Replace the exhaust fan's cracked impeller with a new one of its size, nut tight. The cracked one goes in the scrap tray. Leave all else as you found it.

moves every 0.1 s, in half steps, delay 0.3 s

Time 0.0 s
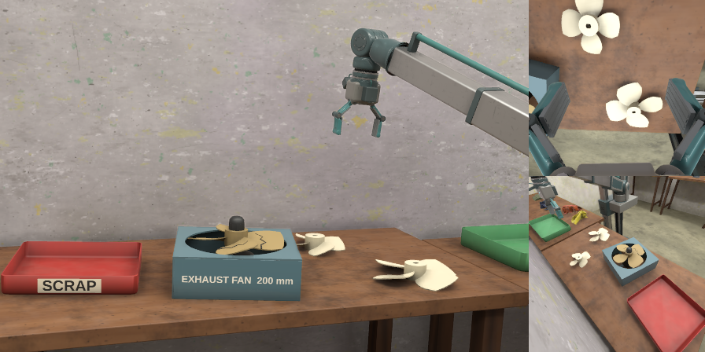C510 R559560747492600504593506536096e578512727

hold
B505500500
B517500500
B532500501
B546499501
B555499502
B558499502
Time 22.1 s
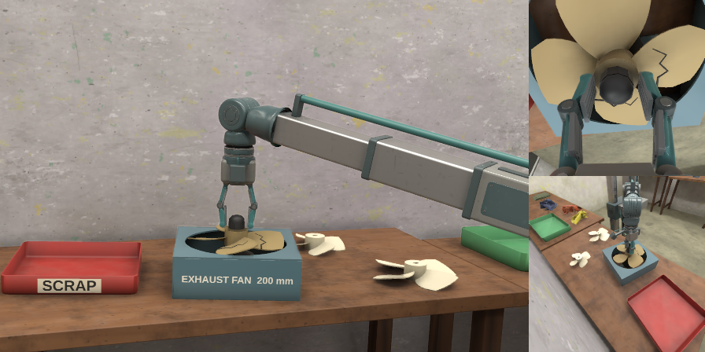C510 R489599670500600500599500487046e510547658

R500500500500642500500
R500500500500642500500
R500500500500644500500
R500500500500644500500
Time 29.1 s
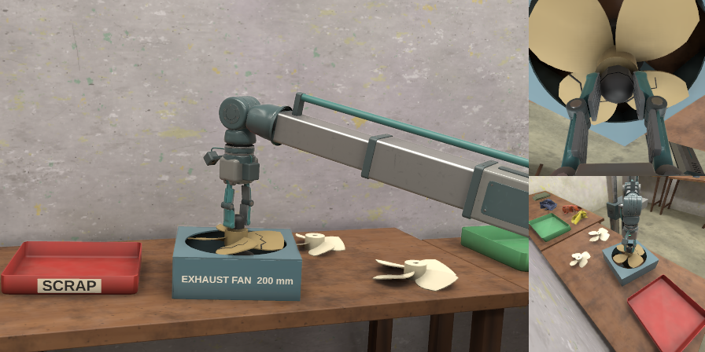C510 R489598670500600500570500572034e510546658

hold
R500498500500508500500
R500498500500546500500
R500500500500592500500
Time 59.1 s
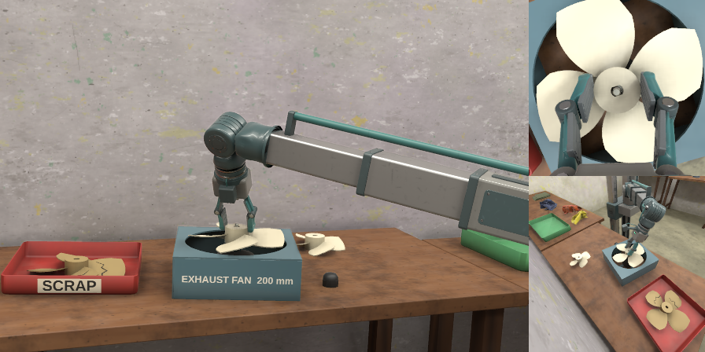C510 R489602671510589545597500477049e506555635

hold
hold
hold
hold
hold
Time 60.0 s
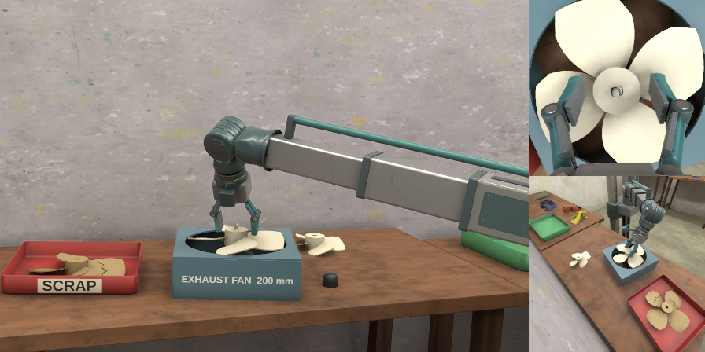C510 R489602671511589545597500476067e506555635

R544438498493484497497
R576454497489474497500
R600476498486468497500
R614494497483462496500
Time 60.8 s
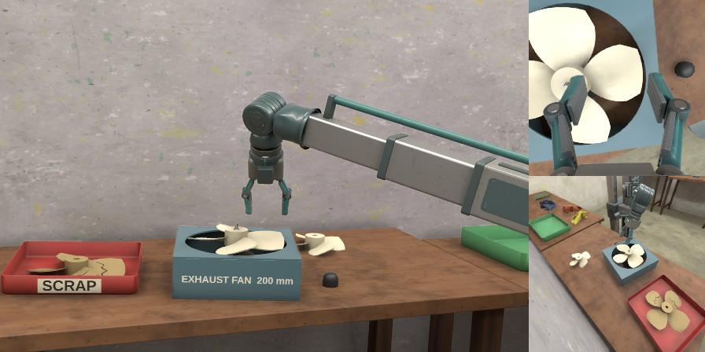C510 R507591671504592538600497498064e523545637

R611520496486460500500
R597546496488462500500
R579572498489466502500
R550596497494474502500
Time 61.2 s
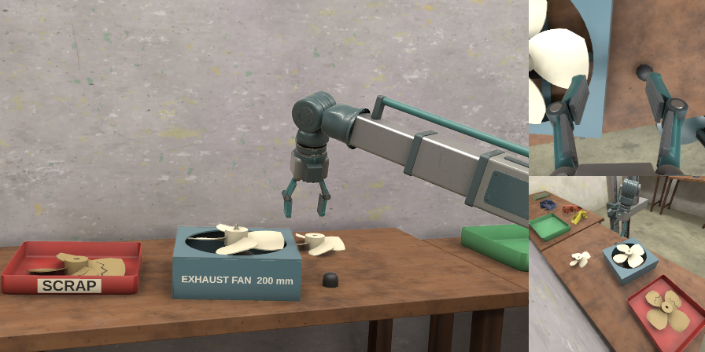C510 R529593670495596529597497526061e552544640

R527604497496482500500
R509592499497488499500
R503572501
R500542500498496501500
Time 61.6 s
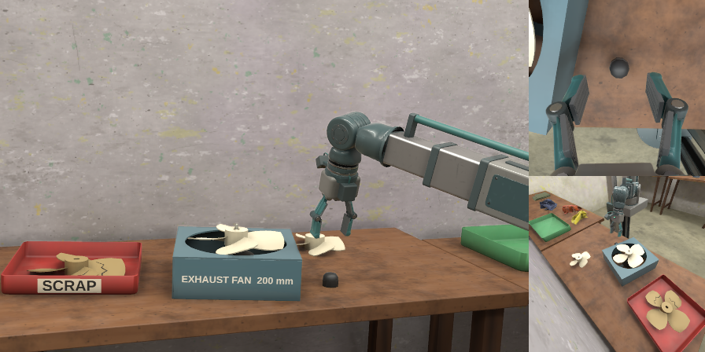C510 R540604669490597523591499541061e564552641

hold
hold
hold
hold
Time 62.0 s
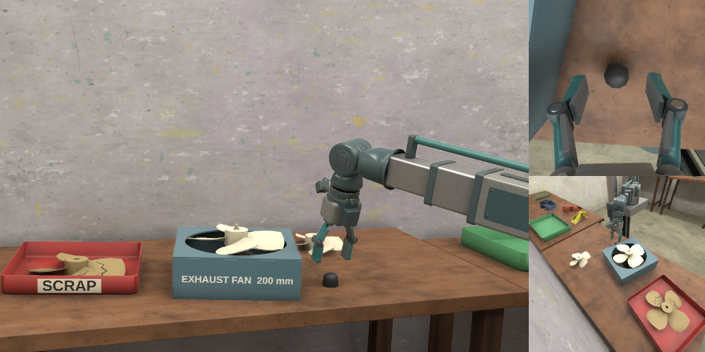C510 R540616669489597522589500545061e566563641

R500512500489494493500
R502524499477490486496
R500540500469484481500
R502548499467484481489
R502552499475488487500
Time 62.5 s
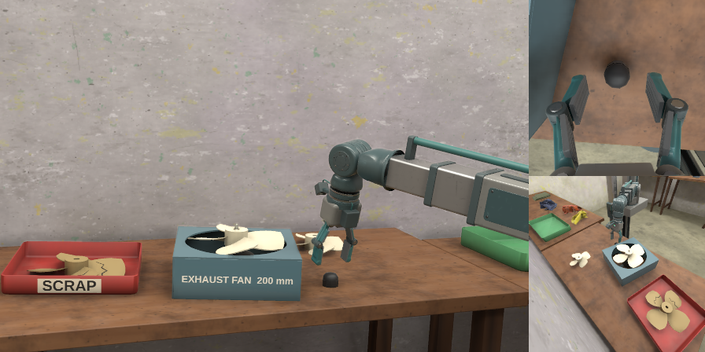C510 R540617669490598518589500546061e566564642

R502548499486494492500
R499532498
R499516498
hold
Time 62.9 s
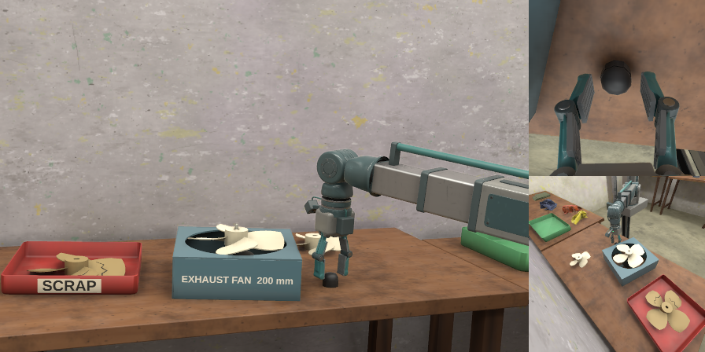C510 R540625669499600501585500553050e560569652

R500500500500500500460
R500500500500500500460
R500500500500500500460
R500500500500500500460
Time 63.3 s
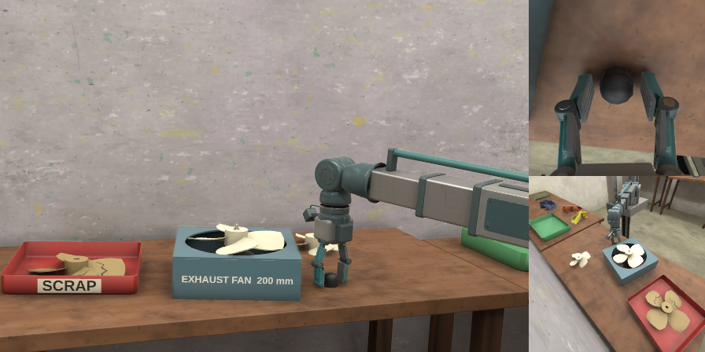C510 R540628669500600500584500554050e559572653

R500500500500500500464
hold
hold
hold
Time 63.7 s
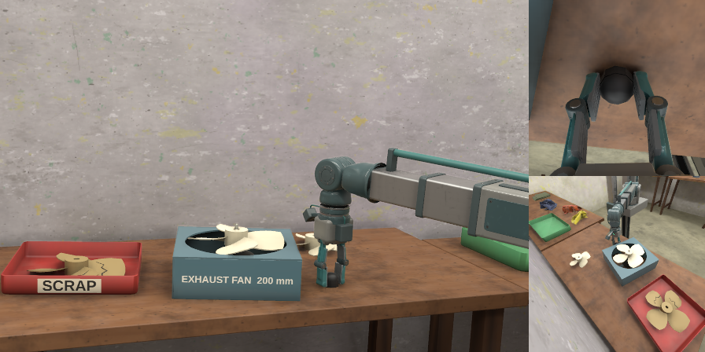C510 R540628669500600500584500554034e559572653

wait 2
R500478500500498500500
R500450500500496500500
R500412500500494500500
R500386500500492500500
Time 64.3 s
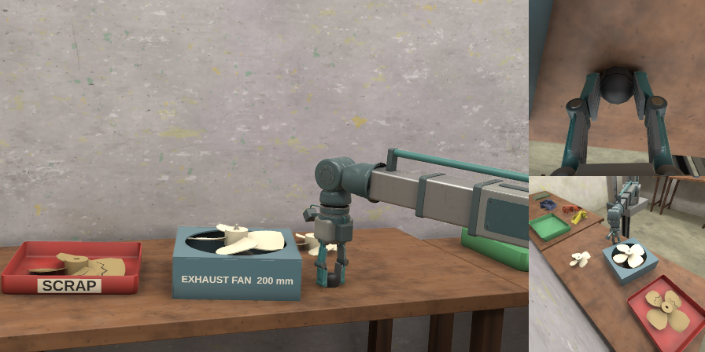C510 R540628669500600500584500554034e559572653

R491370501500492500500
R477368501500490500500
R446384501499488498500
R417408503499486498500
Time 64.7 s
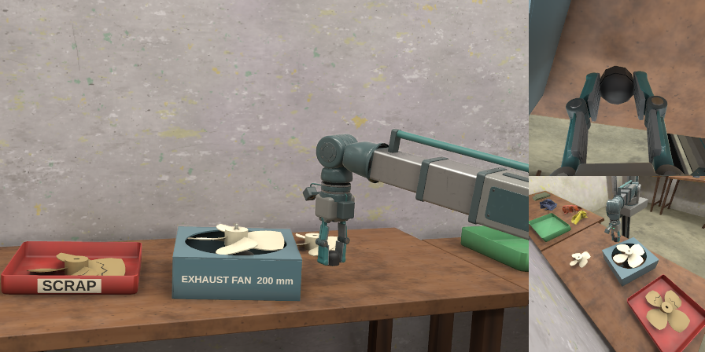C510 R540613669500600500582500557034e559562653

R387440505499486498500
R369468507500488500500
R361488505500488500500
R358498504498488501500
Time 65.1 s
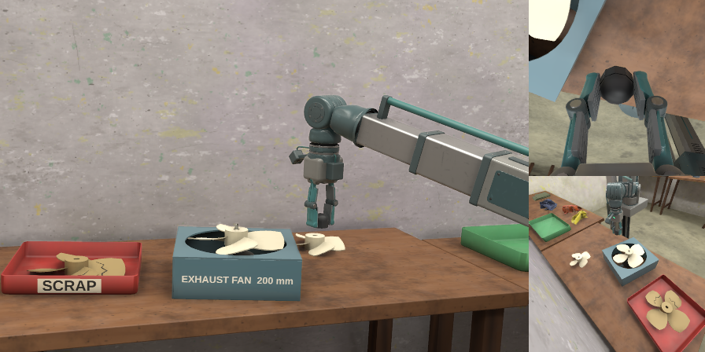C510 R531595669500600500578500562034e552545654

R360500503498488501500
R367502503499490503500
R392510502501492502500
R423518501501494502500
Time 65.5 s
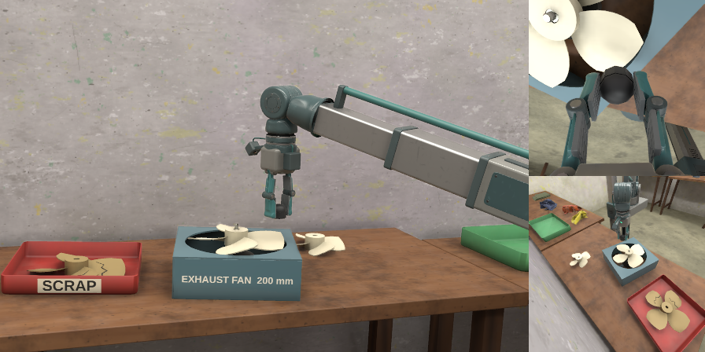C510 R505592670501600500573500569034e525541657

R459516502
hold
R496502500
hold
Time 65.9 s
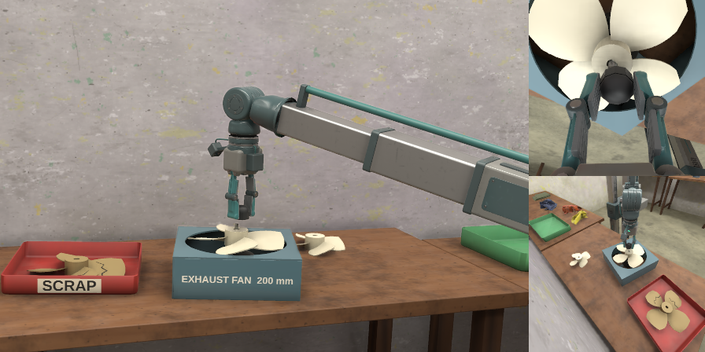C510 R490594670500600500570500571034e512541658

hold
R499506498
R501512497
R499518498
R500518500
R500518500
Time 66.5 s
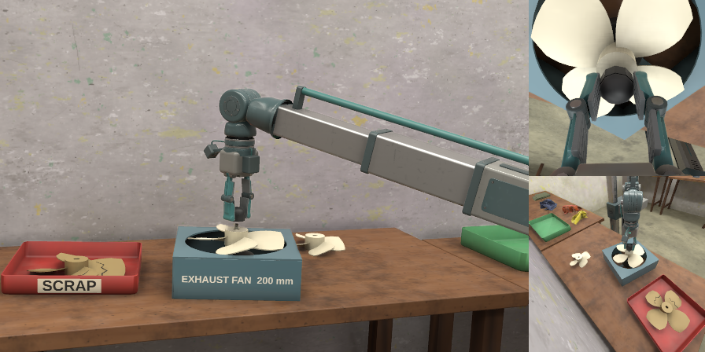C510 R489595671500600500570500572034e510543658

R500516500
hold
hold
R500506500500546500500
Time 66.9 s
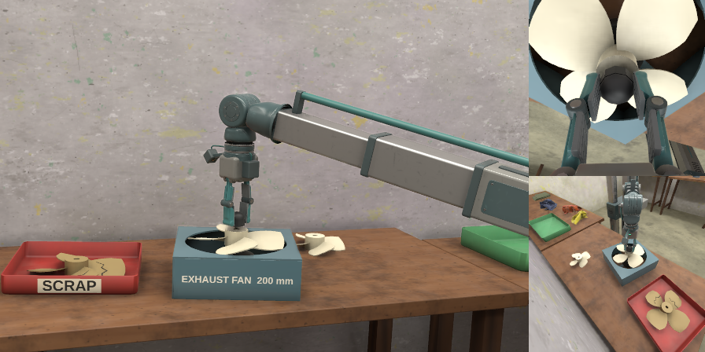C510 R489598670500600500570500572034e510545658

R500506500500592500500
R500506500500628500500
R499506498500640500500
R499506498500644500500
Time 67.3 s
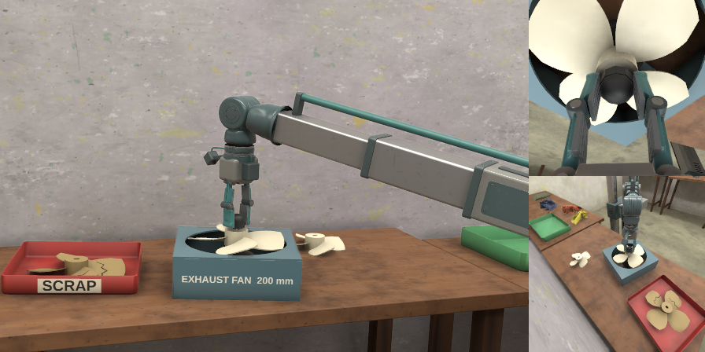C510 R489598671500600500578500563034e510546658

R501506497500646500500
R502506499500646500500
R502506499500644500500
R502506499500644500500
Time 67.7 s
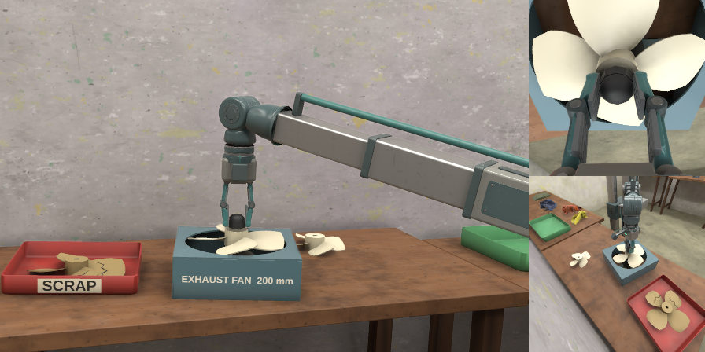C510 R489598671500600500599500488034e510546658

R502506499500644500500
R502506499500644500500
R502506499500646500500
R501504497500646500500
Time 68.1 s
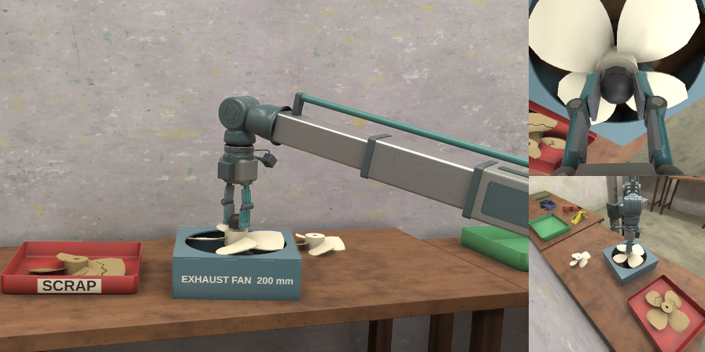C510 R489598671500600500558500418034e510546658

R501504497500646500500
R501504497500644500500
R502504499500644500500
R502504499500644500500
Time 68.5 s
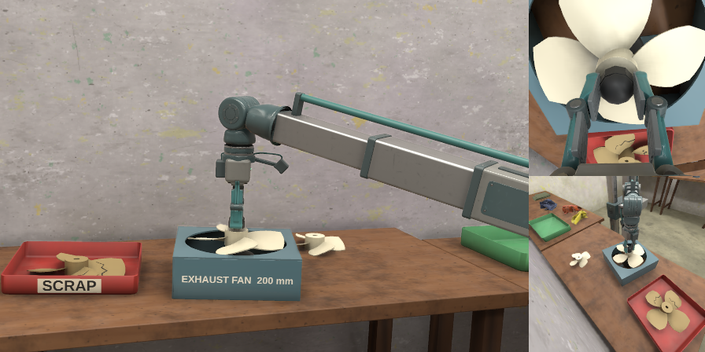C510 R489598671500600500488500401034e510546658

R502504499500644500500
R501504497500644500500
R501504497500644500500
R501504497500646500500
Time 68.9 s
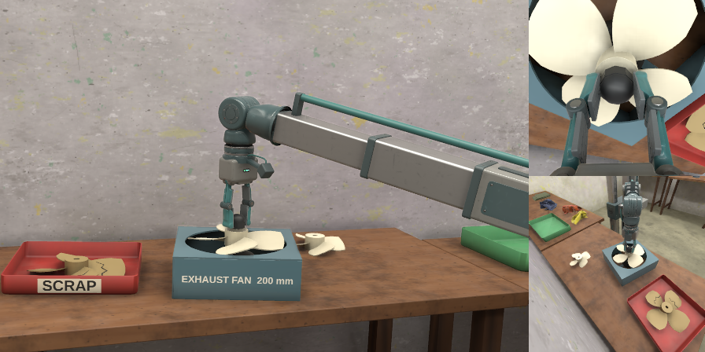C510 R489598671500600500413500451034e510546658

R501504497500646500500
R501504497500646500500
R501504497500644500500
R501504497500644500500
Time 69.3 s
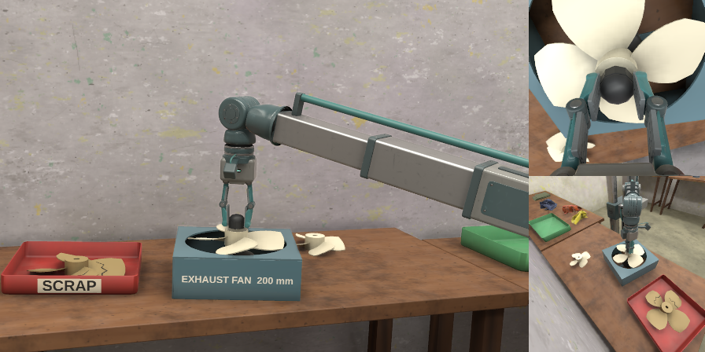C510 R489598671500600500402500522034e510546658

R501504497500644500500
R501504497500644500500
R501504497500638500500
R501504497500598500500
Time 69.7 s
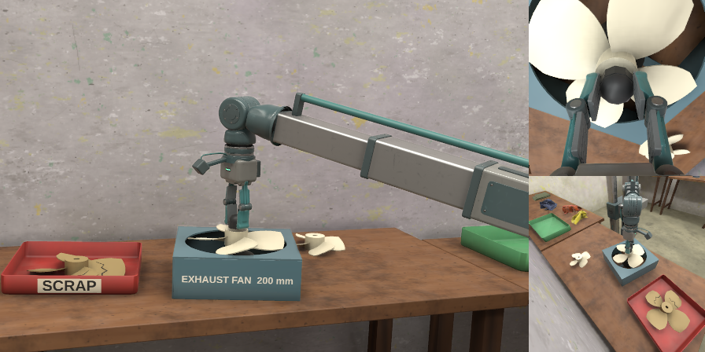C510 R489598671500600500460500592034e510546658

R499504498500554500500
hold
hold
hold
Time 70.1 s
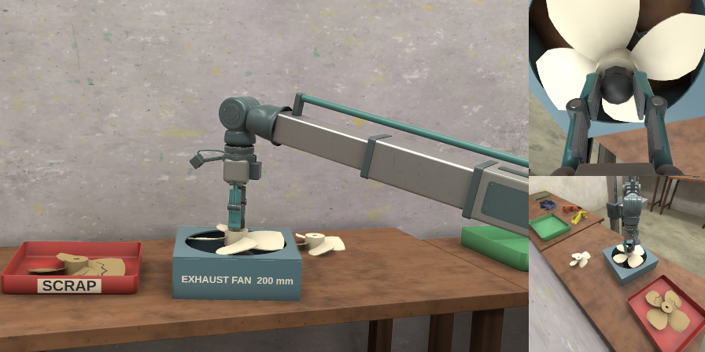C510 R489599671500600500525500597034e510546658

hold
R501504497500500500512
hold
hold
hold
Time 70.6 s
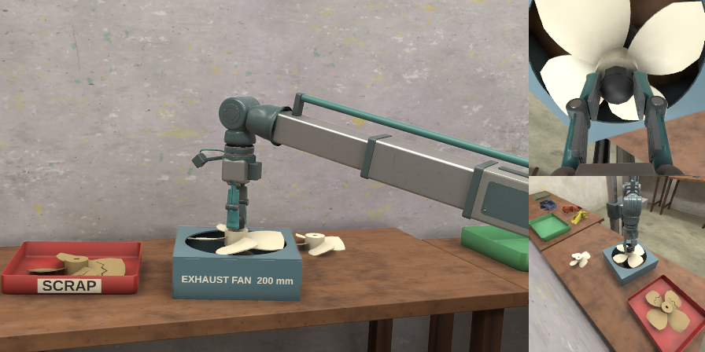C510 R489599671500600500533500594034e510546658

hold
hold
R499500503500476500500
R499500503500432500500
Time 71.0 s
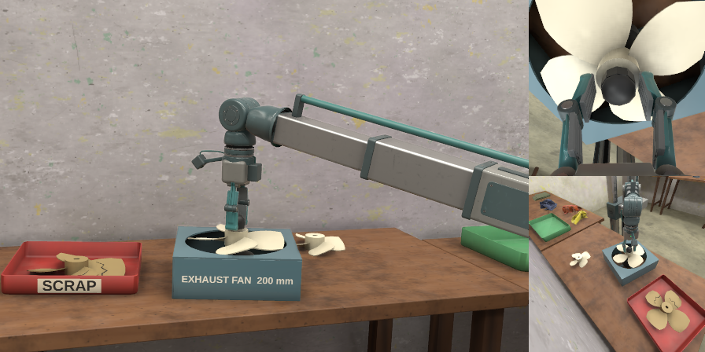C510 R489599670500600500533500594046e510547657

R500500500500390500500
R500500500500366500500
R500500500500358500500
R500498500500358500500
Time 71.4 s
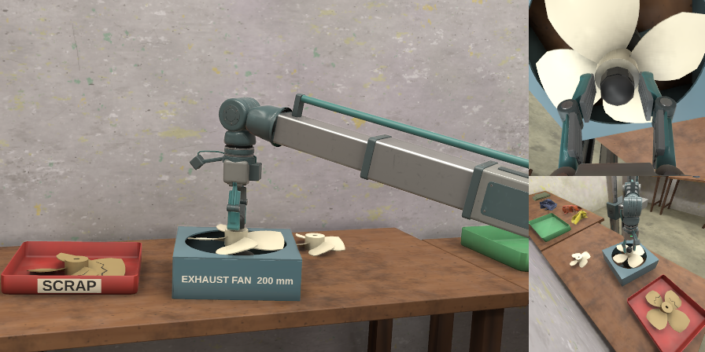C510 R489599670500600500512500599046e510547658

R500500500500358500500
R500500500500358500500
R500500500500356500500
R500500500500356500500
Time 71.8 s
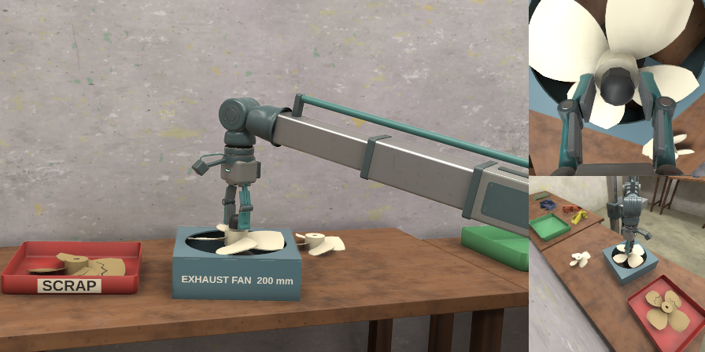C510 R489599670500600500436500577046e510547658

R500500500500356500500
R500500500500356500500
R500500500500358500500
R500500500500358500500
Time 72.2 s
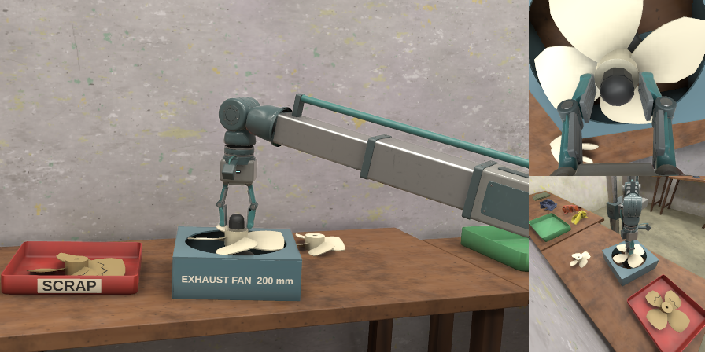C510 R489599670500600500400500504046e510546658

R500500500500358500500
R500500500500356500500
R500500500500356500500
R500500500500356500500
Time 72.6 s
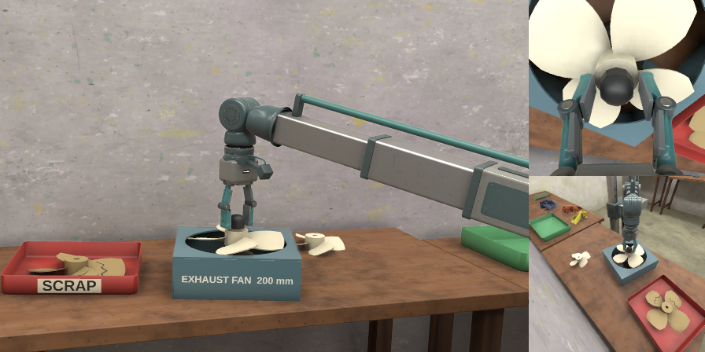C510 R489599670500600500438500422046e510546658

R500500500500358500500
R500500500500358500500
R500500500500358500500
R500498500500356500500
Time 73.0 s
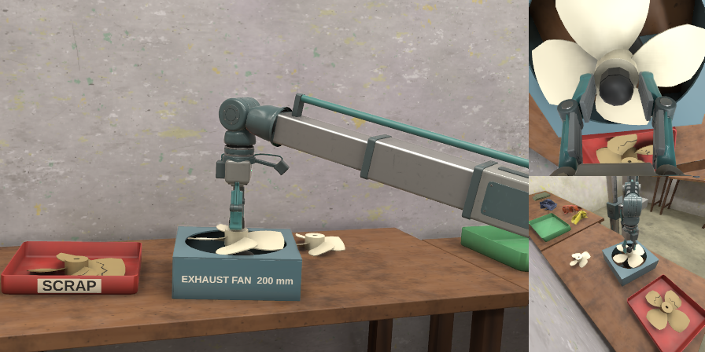C510 R489599670500600500506500400046e510546658

R500498500500356500500
R500500500500356500500
R500500500500356500500
R500500500500358500500
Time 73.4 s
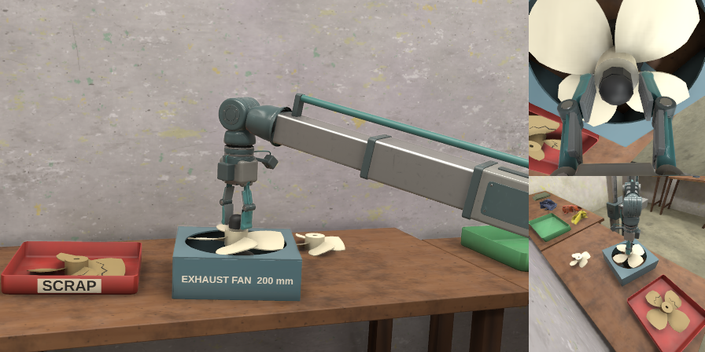C510 R489599670500600500578500437046e510546658

R500500500500358500500
R500500500500358500500
R500500500500382500500
R500500500500426500500
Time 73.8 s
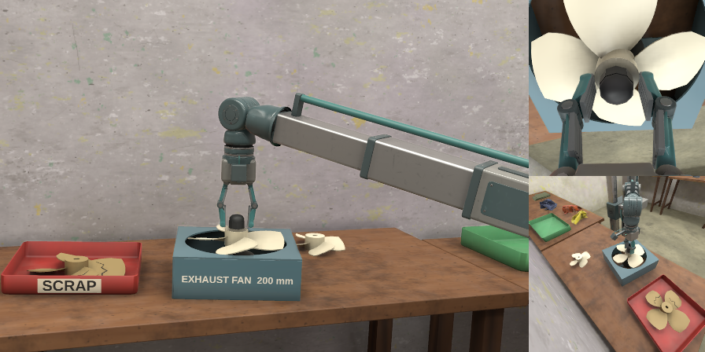C510 R489599670500600500599500516046e510546658

hold
hold
R500500500500498500460
R500500500500500500460
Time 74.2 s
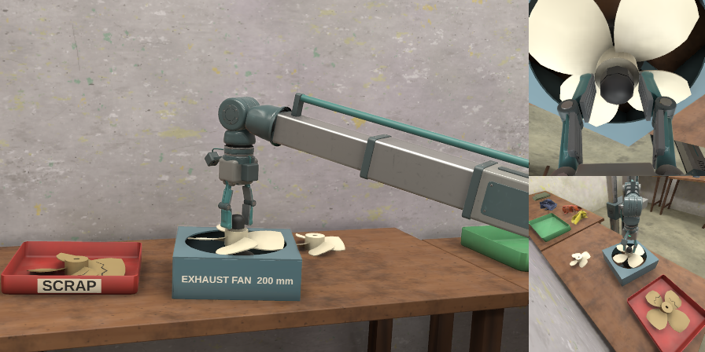C510 R489599670500600500571500570046e510546658

R500500500500500500460
hold
R500500500500500500460
hold
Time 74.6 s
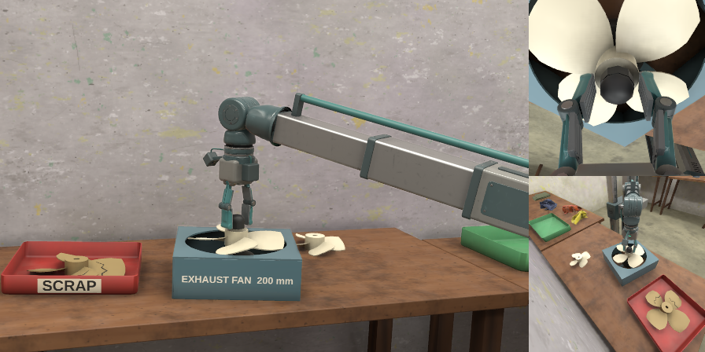C510 R489599670500600500570500572040e510546658

hold
hold
hold
hold
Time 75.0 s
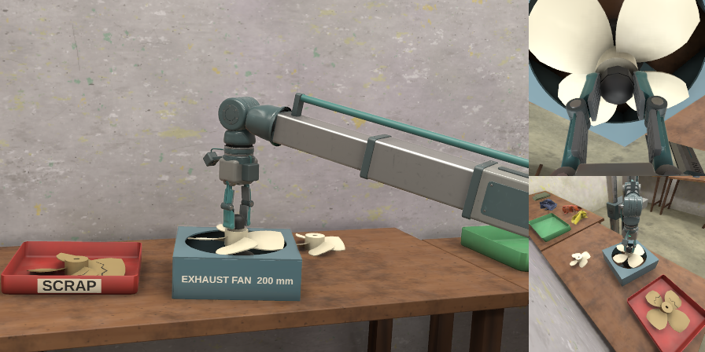C510 R489599670500600500570500572034e510546658

R500500500500546500500
R500500500500592500500
R500500500500630500500
R500500500501640502500
R500500500501642502500
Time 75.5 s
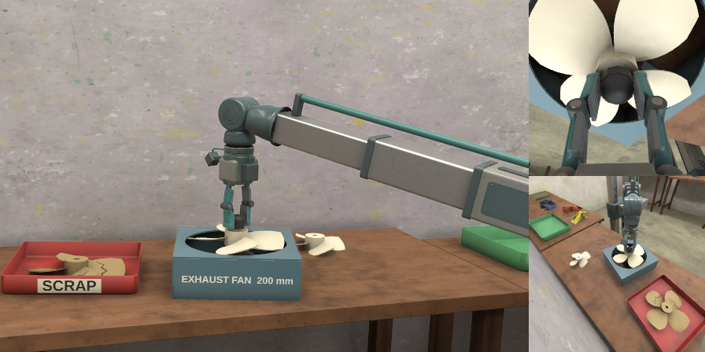C510 R489599670500600500578500563034e510546658

R500500500500642500500
R500500500500644500500
R500500500501644502500
R502500499501644502500
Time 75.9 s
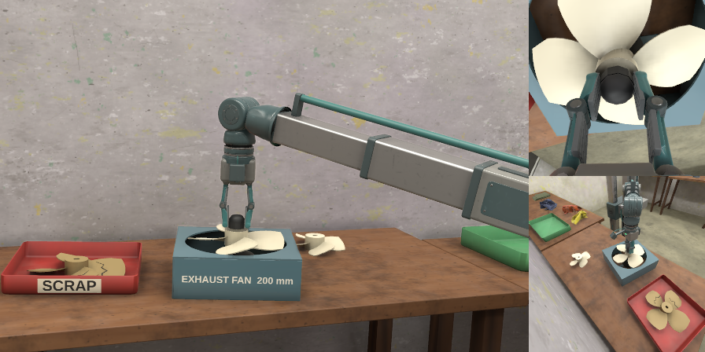C510 R489599670500600500597500477034e510546658

R502500499500644500500
R502500499500644500500
R502500499500642500500
R502500499500642500500
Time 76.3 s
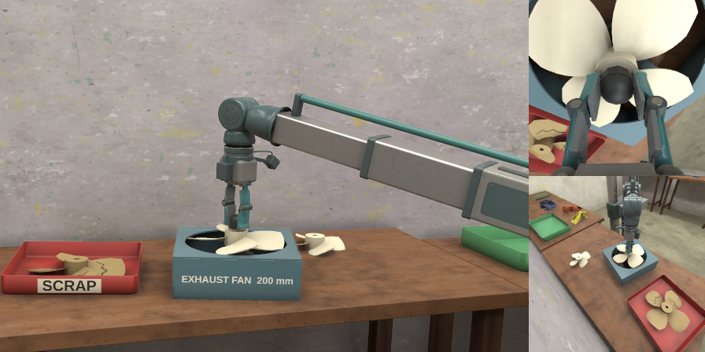C510 R489599670500600500548500412034e510546658

R502500499500642500500
R502500499500644500500
R502500499500644500500
R501500497500644500500
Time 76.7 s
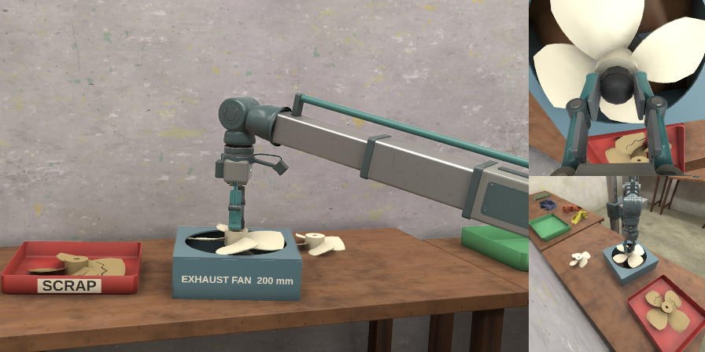C510 R489599671500600500468500405034e510546658

R501500497500644500500
R501500497500644500500
R501500497500642500500
R501500497500642500500
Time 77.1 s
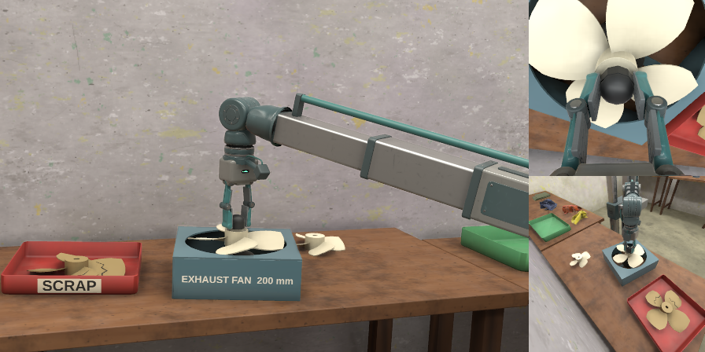C510 R489599671500600500412500452034e510546658

R501500497500642500500
R501500497500644500500
R501500497500644500500
R499500498500644500500
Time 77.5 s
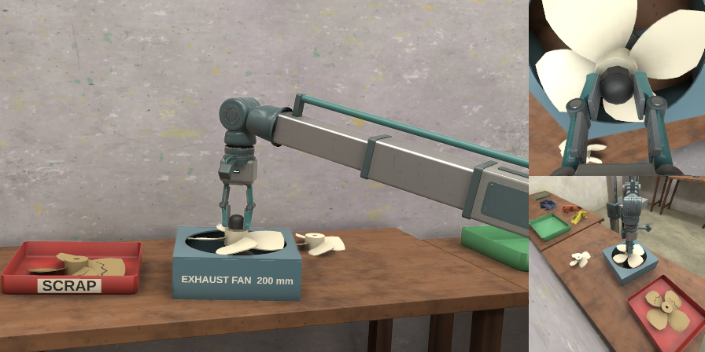C510 R489599671500600500405500532034e510546658

R499500498498642501500
R499500498498642501500
R499500498498636501500
R499500498500598500500
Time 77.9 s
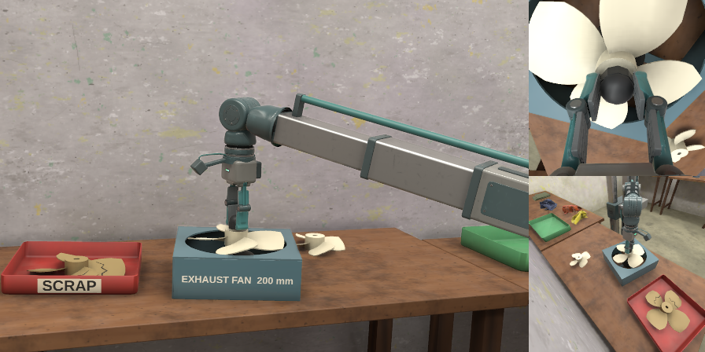C510 R489599671500600500470500596034e510546657

hold
R499500498498518501500
hold
hold
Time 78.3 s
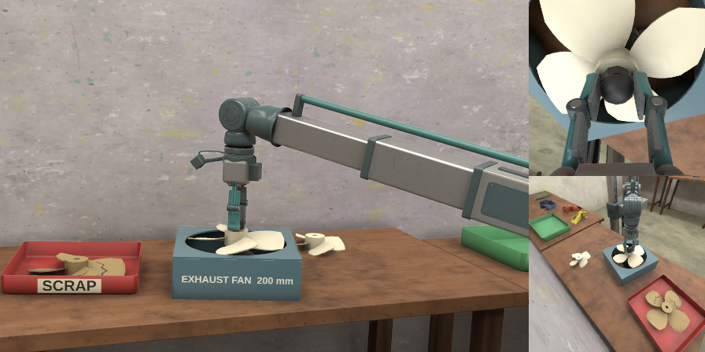C510 R489599670500600501529499596034e510546657

hold
R499500498498500501512
hold
hold
hold
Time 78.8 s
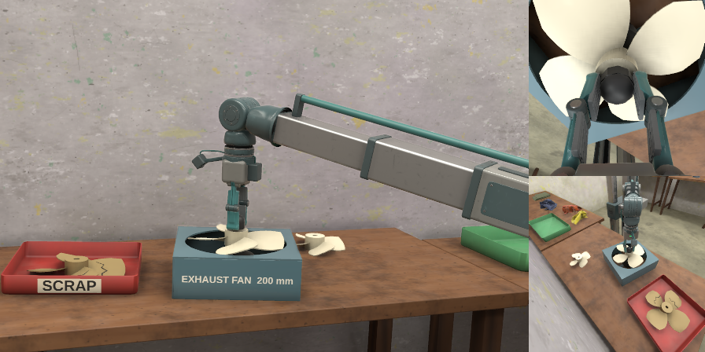C510 R489599670500600501533499594034e510546657

R501500502
hold
R501500502500474500500
R500500500500430500500
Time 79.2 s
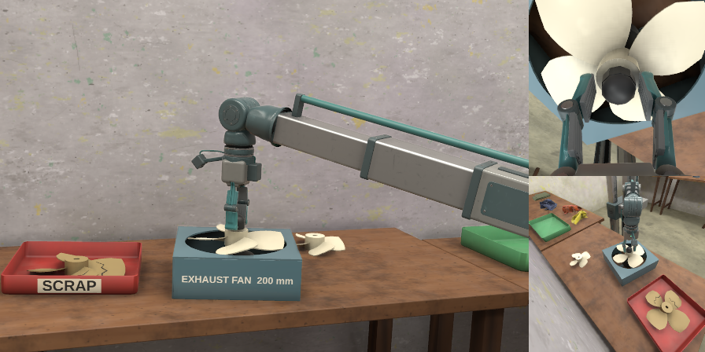C510 R489599670500600500533500594046e510546657

R500500500500390500500
R500500500500366500500
R500500500500360500500
R500500500500358500500
